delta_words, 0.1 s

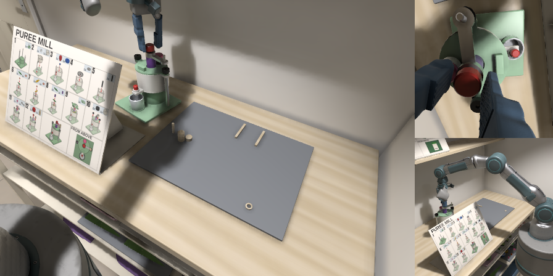R -183 330 780, 0 100 1, -87 1 -49, 35. Base. Camera 546, 4 68 73, 100 -6 0

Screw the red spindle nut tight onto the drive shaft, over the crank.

R right 6 near 6 ccw 29 B500500500
